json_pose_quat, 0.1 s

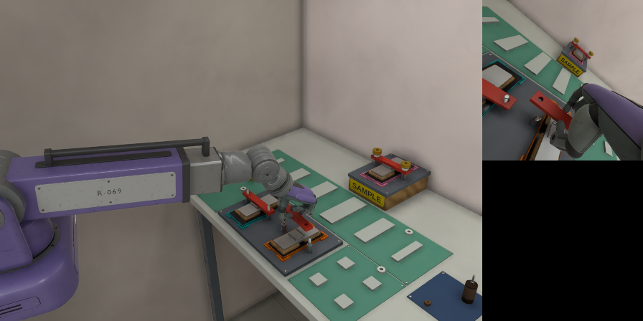R 675 16 71, -5 -1 -100, 99 15 -5, 2, tips 18 31 104, 18 64 105, 7 33 72, -8 29 66, -17 31 58. Base. Camera 287 -789 766, 26 83 -50, 94 -34 -7
{"arm": {"position": [0.675, 0.016, 0.071], "rotation": [0.017, -0.652, -0.758, 0.018], "gripper": 0.002, "thumb": [0.018, 0.031, 0.104], "index": [0.018, 0.064, 0.105], "middle": [0.007, 0.033, 0.072], "ring": [-0.008, 0.029, 0.066], "little": [-0.017, 0.031, 0.058]}, "base": [0.000, 0.000, 0.000]}

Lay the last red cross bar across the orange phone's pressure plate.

{"arm": {"position": [0.670, -0.002, 0.066], "rotation": [0.017, -0.625, -0.780, 0.023], "gripper": 0.000, "thumb": [0.018, 0.033, 0.103], "index": [0.019, 0.060, 0.103], "middle": [0.006, 0.032, 0.072], "ring": [-0.008, 0.029, 0.065], "little": [-0.017, 0.030, 0.059]}}
